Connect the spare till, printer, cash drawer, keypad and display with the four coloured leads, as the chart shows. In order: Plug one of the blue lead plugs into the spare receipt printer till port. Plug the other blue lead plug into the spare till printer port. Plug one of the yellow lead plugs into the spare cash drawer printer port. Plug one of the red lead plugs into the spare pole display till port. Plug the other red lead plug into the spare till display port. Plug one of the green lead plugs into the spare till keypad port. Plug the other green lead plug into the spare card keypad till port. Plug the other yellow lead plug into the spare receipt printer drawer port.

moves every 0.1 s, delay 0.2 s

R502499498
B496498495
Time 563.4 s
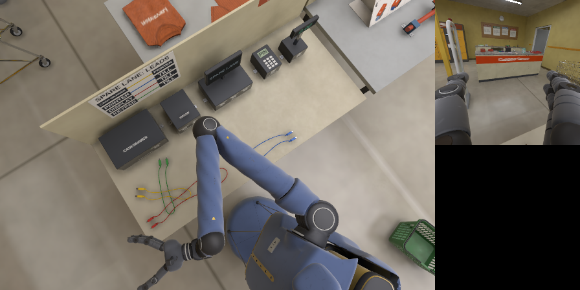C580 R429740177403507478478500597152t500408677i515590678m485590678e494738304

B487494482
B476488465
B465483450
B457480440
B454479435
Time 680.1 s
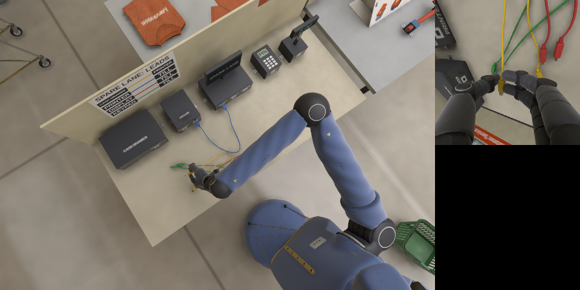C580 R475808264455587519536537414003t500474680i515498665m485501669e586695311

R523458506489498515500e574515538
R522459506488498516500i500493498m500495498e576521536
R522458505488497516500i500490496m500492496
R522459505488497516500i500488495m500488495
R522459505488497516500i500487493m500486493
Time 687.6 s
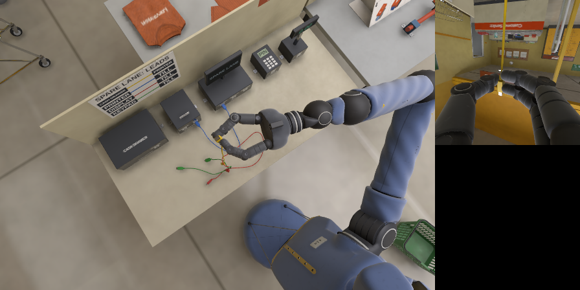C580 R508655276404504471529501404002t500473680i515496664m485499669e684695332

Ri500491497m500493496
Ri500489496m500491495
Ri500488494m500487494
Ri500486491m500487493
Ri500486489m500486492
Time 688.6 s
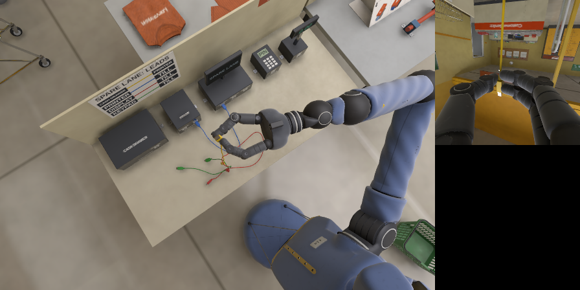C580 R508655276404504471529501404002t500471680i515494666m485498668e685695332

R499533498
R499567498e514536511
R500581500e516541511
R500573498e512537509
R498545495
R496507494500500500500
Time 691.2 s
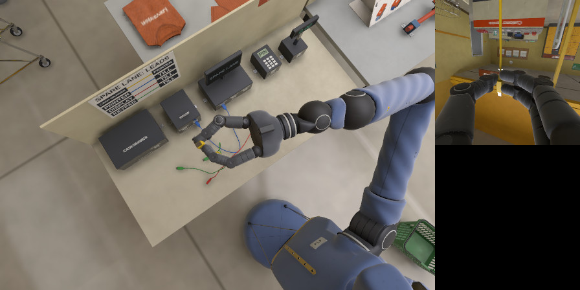C580 R497638269404505471529501404002t500471680i515494666m485498668e671682328

R499515496
R499503495
hold
hold
hold
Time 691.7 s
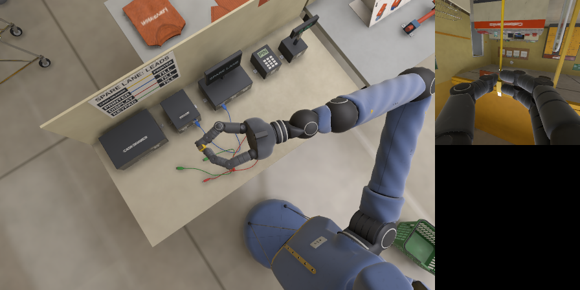C580 R497653269404504472528501404002t500471680i515494666m485498668e673690331

hold
R500499499
R500499499
hold
hold
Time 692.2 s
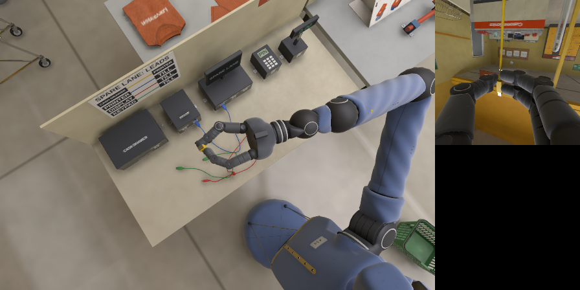C580 R497653270404504472528501404002t500471680i515494666m485498668e673690331

hold
hold
hold
hold
hold
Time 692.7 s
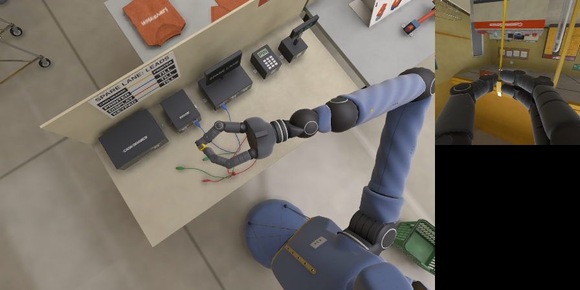C580 R497653270404504472528501404002t500471680i515494666m485498668e673690331

hold
hold
hold
hold
hold
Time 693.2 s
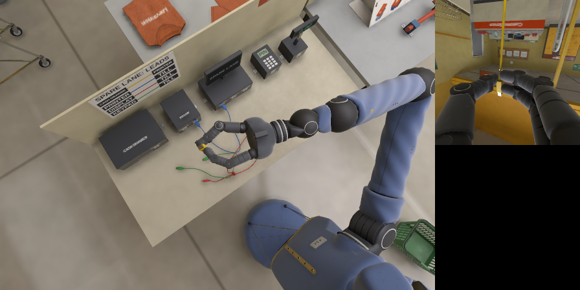C580 R497653270404504472528501404002t500471680i515494666m485498668e673690331

hold
R499493499
R497486500
R493482503
R488482507
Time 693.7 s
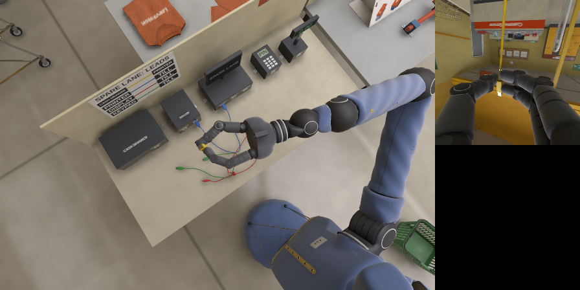C580 R497652270404504472528501404002t500471680i515494666m485498668e673690331

R482486510e489496499
R478490514e487497499
R477494516
R479498514
R483500511
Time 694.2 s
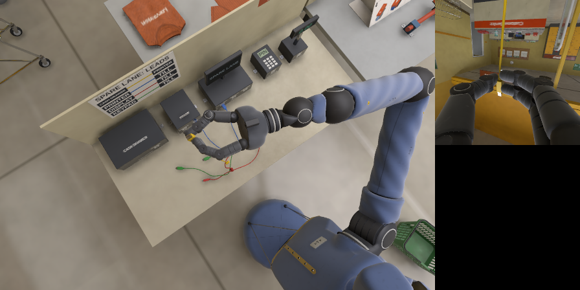C580 R490645276404504471529501404002t500471680i515494666m485498668e667686330

R489500506
R495499501
hold
R500499498
hold
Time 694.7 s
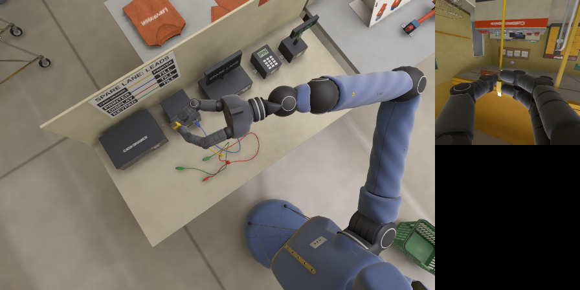C580 R482645282404504471529501404002t500471680i515494666m485498668e661687330

hold
hold
R500498497
R500497496
hold
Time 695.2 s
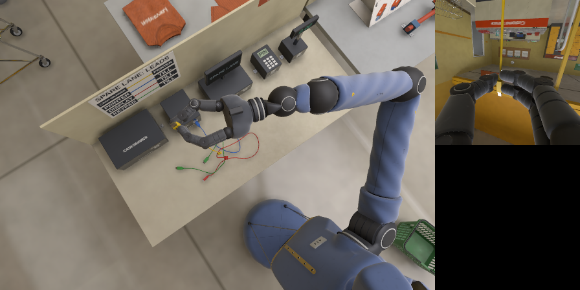C580 R482645282404504472528501404002t500471680i515494666m485498668e660687331

hold
hold
hold
hold
hold
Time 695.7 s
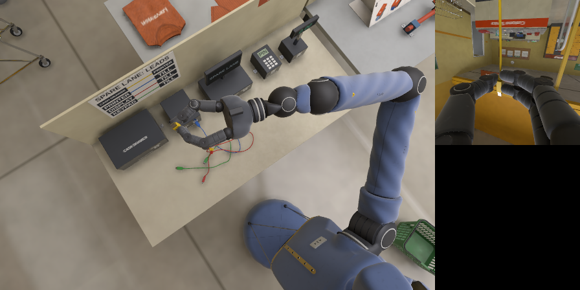C580 R482645282404504472528501404002t500471680i515494666m485498668e660687330

hold
hold
hold
hold
hold
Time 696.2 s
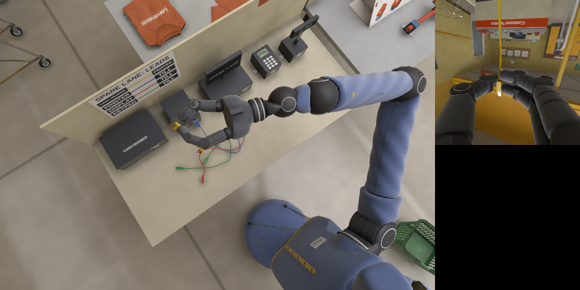C580 R482645282404504472528501404002t500471680i515494666m485498668e660687330

hold
hold
hold
hold
hold
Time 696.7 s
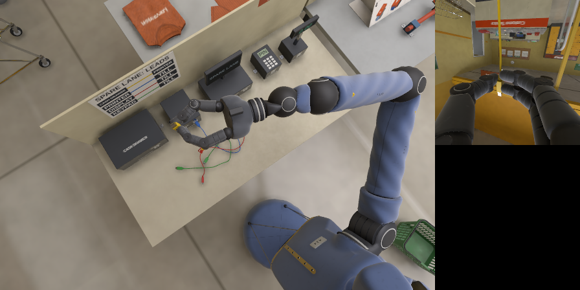C580 R482645282404504472528501404002t500471680i515494666m485498668e660687330

hold
hold
hold
hold
hold
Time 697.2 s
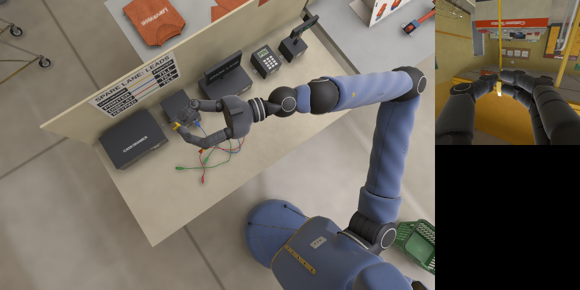C580 R482645282404504472528501404002t500471680i515494666m485498668e660687330

hold
hold
hold
hold
hold
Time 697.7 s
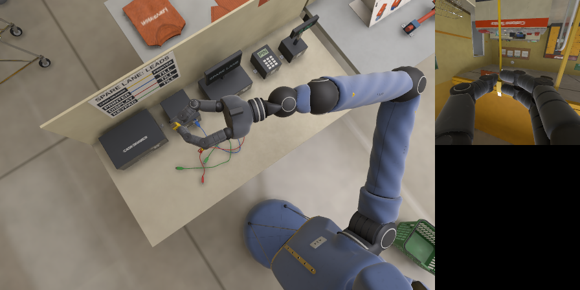C580 R482645282404504472528501404002t500471680i515494666m485498668e660687330

hold
hold
hold
R505499493
R511498488
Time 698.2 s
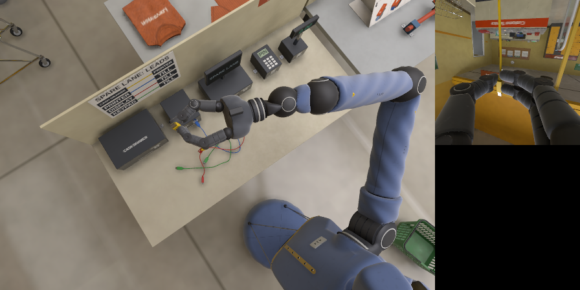C580 R482645282404504472528501404002t500471680i515494666m485498668e660687330

R516497483e514500500
R519497480e516498499
R521498478e517499499
R522498479
R523498479
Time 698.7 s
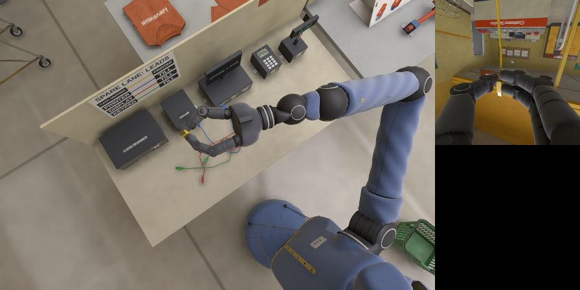C580 R488644276404504472528501404002t500471680i515494666m485498668e665686330

R524499478
R524500478
R524500478e519501498
R524500479e520501498
R524502480e520503499
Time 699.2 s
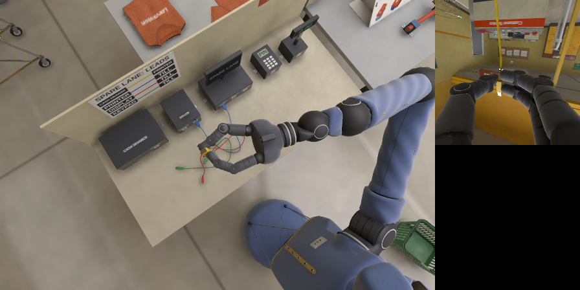C580 R502644264404503472528501404002t500471680i515494666m485498668e676685329

R522508482e520506500
R520512486
R516512491
R510511494
R504506496
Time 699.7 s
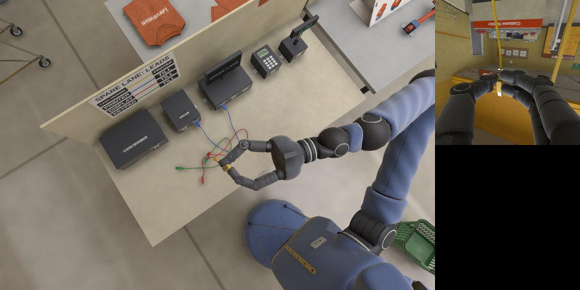C580 R513648256404503472528501404002t500471680i515494666m485498668e683686328

hold
hold
R500499498
hold
R500499498
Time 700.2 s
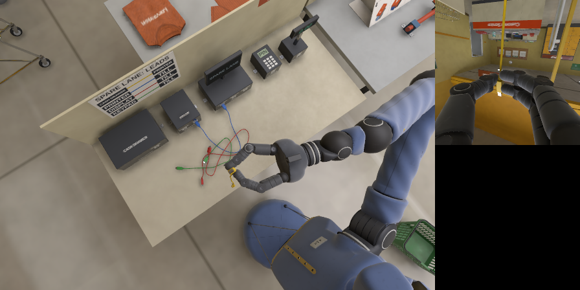C580 R516651255404504472528501404002t500471680i515494666m485498668e686688328

hold
hold
hold
hold
hold
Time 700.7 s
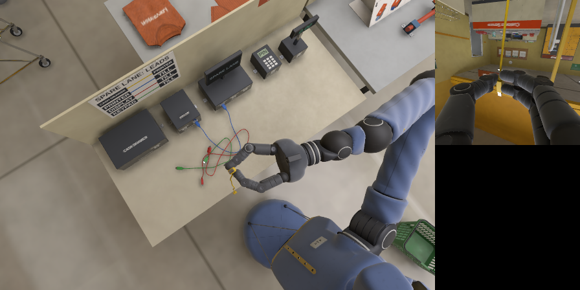C580 R516651255404504472528501404002t500471680i515494666m485498668e686688328

hold
hold
hold
hold
hold
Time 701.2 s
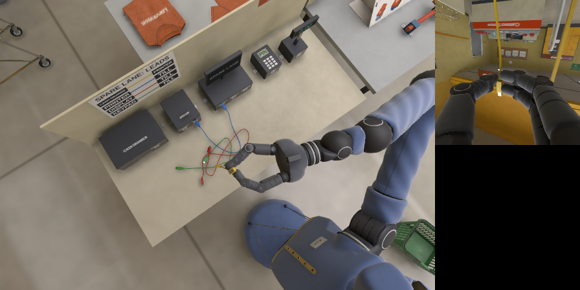C580 R516651255404504472528501404002t500471680i515494666m485498668e686688328

hold
hold
hold
hold
hold
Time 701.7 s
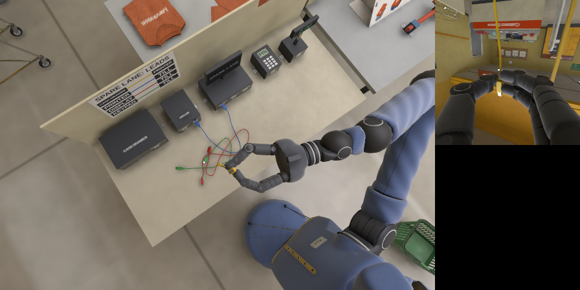C580 R516651255404504472528501404002t500471680i515494666m485498668e686688328

hold
hold
hold
hold
hold
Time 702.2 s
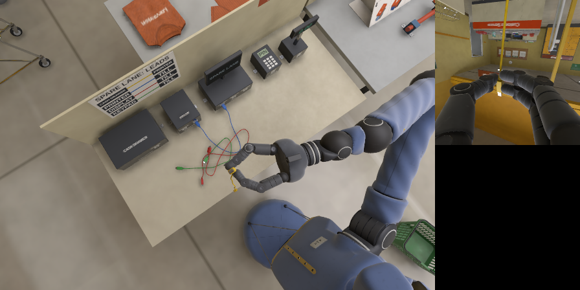C580 R516651255404504472528501404002t500471680i515494666m485498668e686688328

hold
hold
hold
hold
hold
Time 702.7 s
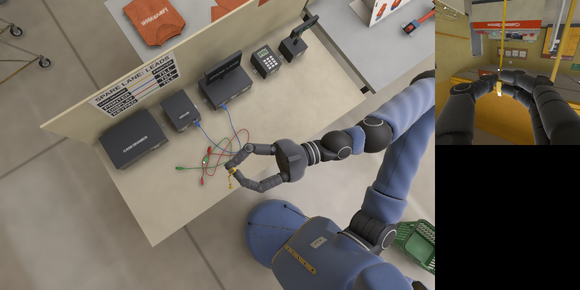C580 R516651255404504472528501404002t500471680i515494666m485498668e686688328

hold
hold
hold
hold
hold
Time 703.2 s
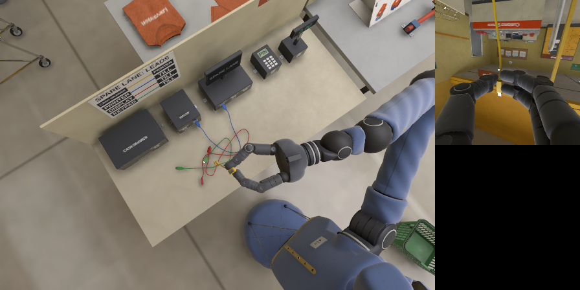C580 R516651255404504472528501404002t500471680i515494666m485498668e686688328

hold
hold
hold
hold
hold
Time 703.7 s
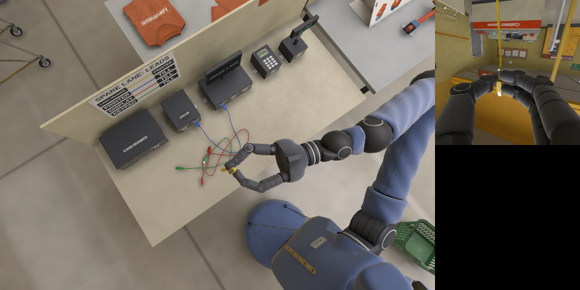C580 R516651255404504472528501404002t500471680i515494666m485498668e686688328

hold
hold
hold
hold
hold
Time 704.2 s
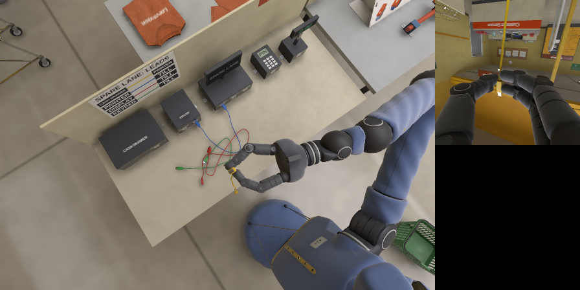C580 R516651255404504472528501404002t500471680i515494666m485498668e686688328

hold
hold
hold
hold
hold
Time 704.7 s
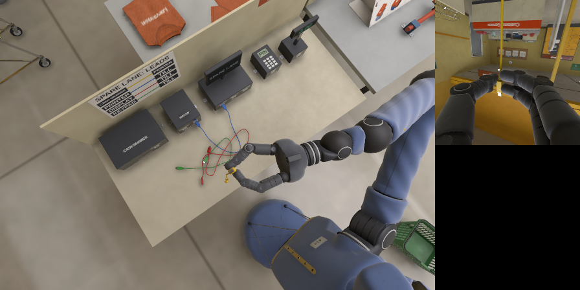C580 R516651255404504472528501404002t500471680i515494666m485498668e686688328

hold
hold
hold
hold
hold
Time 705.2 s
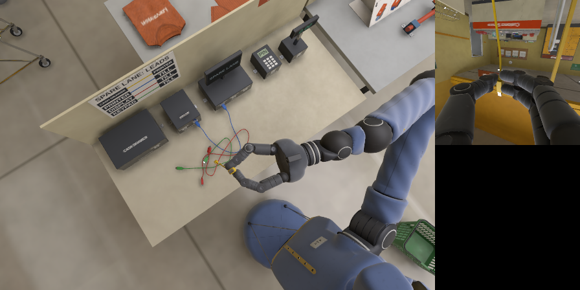C580 R516651255404504472528501404002t500471680i515494666m485498668e686688328

hold
hold
hold
hold
hold
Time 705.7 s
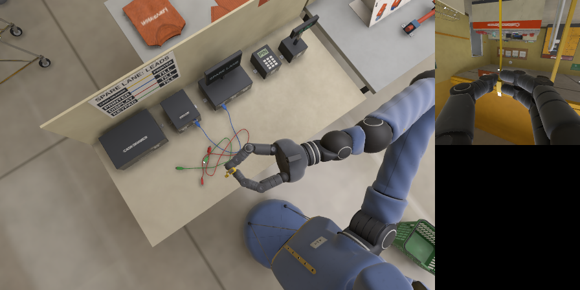C580 R516651255404504472528501404002t500471680i515494666m485498668e686688328

hold
hold
hold
hold
hold
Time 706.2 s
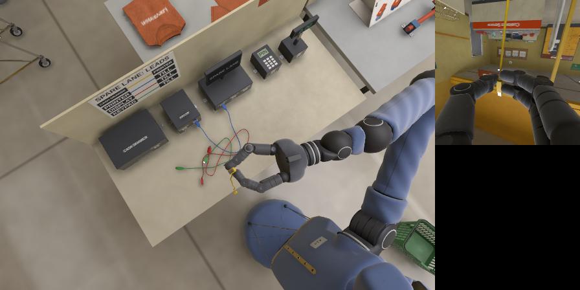C580 R516651255404504472528501404002t500471680i515494666m485498668e686688328

hold
hold
hold
hold
hold
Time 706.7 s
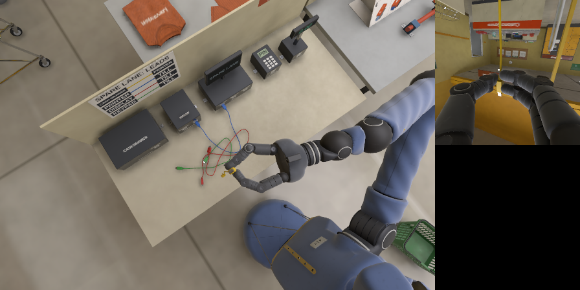C580 R516651255404504472528501404002t500471680i515494666m485498668e686688328

hold
hold
hold
hold
hold
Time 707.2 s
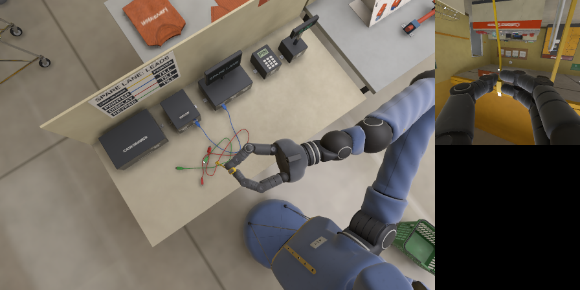C580 R516651255404504472528501404002t500471680i515494666m485498668e686688328

hold
hold
hold
hold
hold
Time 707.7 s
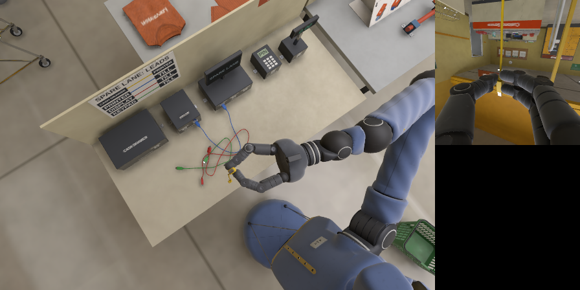C580 R516651255404504472528501404002t500471680i515494666m485498668e686688328

hold
hold
hold
hold
hold
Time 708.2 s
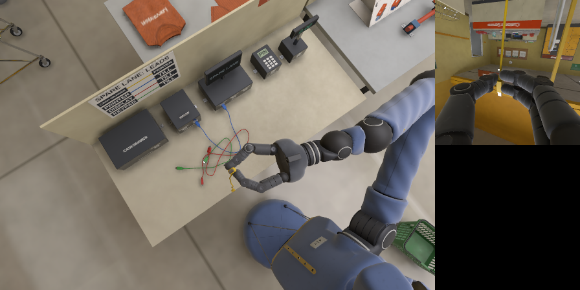C580 R516651255404504472528501404002t500471680i515494666m485498668e686688328

hold
hold
hold
hold
hold
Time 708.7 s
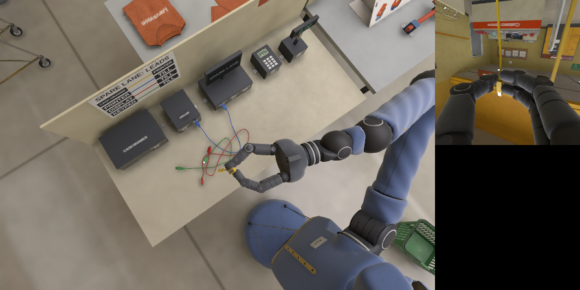C580 R516651255404504472528501404002t500471680i515494666m485498668e686688328

hold
hold
hold
hold
hold
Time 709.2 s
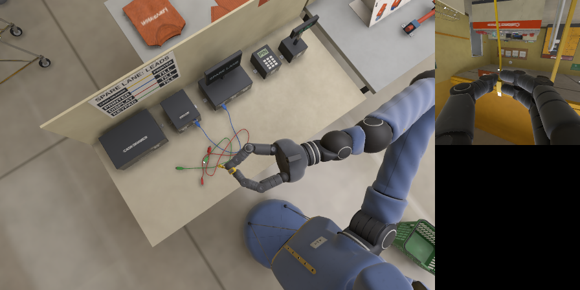C580 R516651255404504472528501404002t500471680i515494666m485498668e686688328

hold
hold
hold
hold
hold
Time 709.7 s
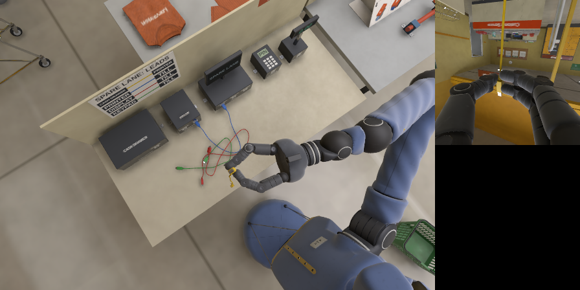C580 R516651255404504472528501404002t500471680i515494666m485498668e686688328

hold
hold
hold
hold
hold
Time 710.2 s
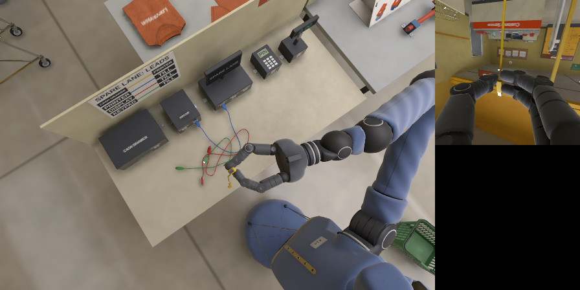C580 R516651255404504472528501404002t500471680i515494666m485498668e686688328

hold
hold
hold
hold
hold
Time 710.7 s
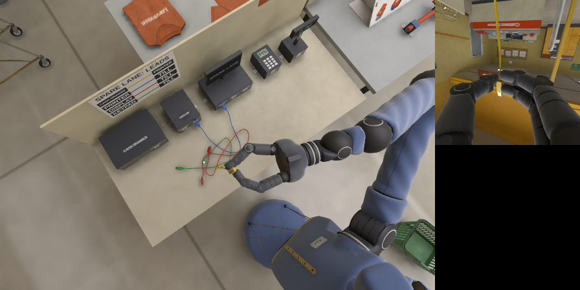C580 R516651255404504472528501404002t500471680i515494666m485498668e686688328

hold
hold
hold
hold
hold
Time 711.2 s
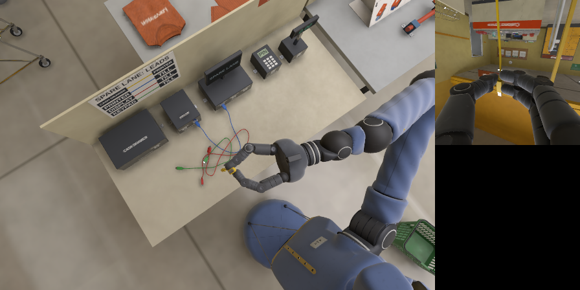C580 R516651255404504472528501404002t500471680i515494666m485498668e686688328

hold
hold
hold
hold
hold
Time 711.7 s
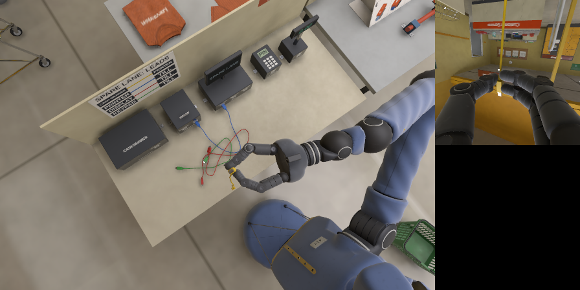C580 R516651255404504472528501404002t500471680i515494666m485498668e686688328

hold
hold
hold
hold
hold
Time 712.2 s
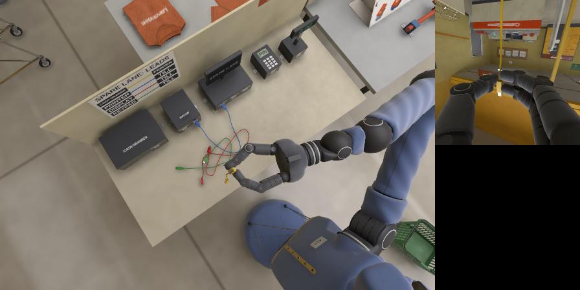C580 R516651255404504472528501404002t500471680i515494666m485498668e686688328

hold
hold
hold
hold
hold
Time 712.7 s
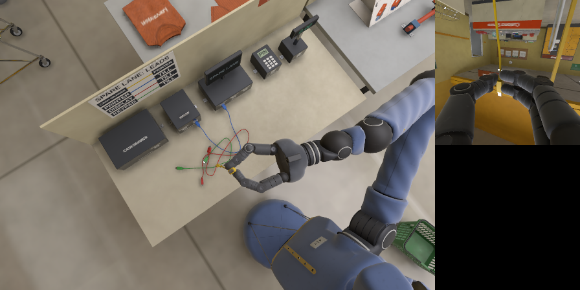C580 R516651255404504472528501404002t500471680i515494666m485498668e686688328

hold
hold
hold
hold
hold
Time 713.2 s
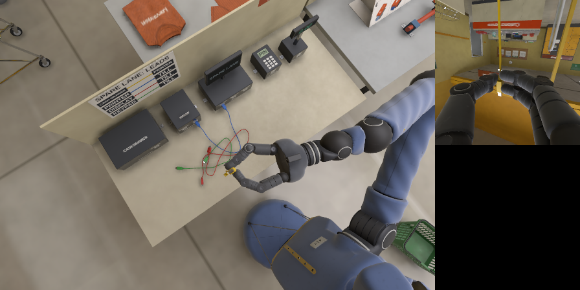C580 R516651255404504472528501404002t500471680i515494666m485498668e686688328

hold
hold
hold
hold
hold
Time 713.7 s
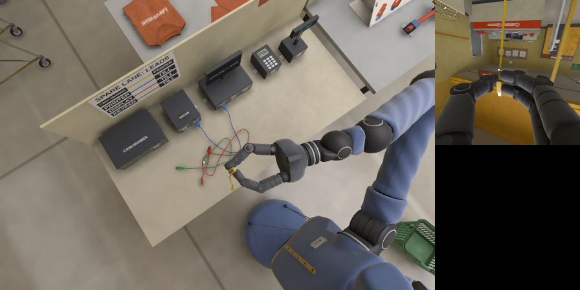C580 R516651255404504472528501404002t500471680i515494666m485498668e686688328

hold
hold
hold
hold
hold
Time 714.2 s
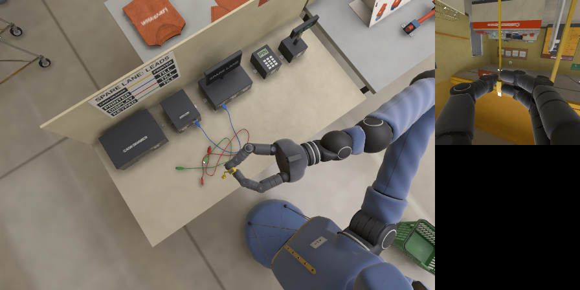C580 R516651255404504472528501404002t500471680i515494666m485498668e686688328

hold
hold
hold
hold
hold
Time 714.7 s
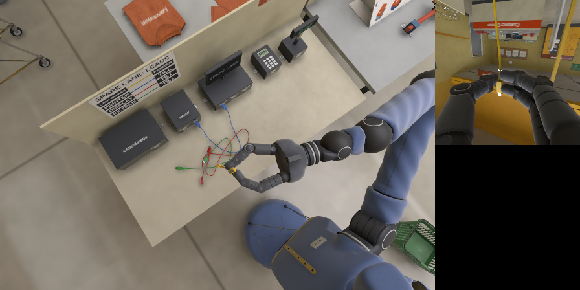C580 R516651255404504472528501404002t500471680i515494666m485498668e686688328

hold
hold
hold
hold
hold
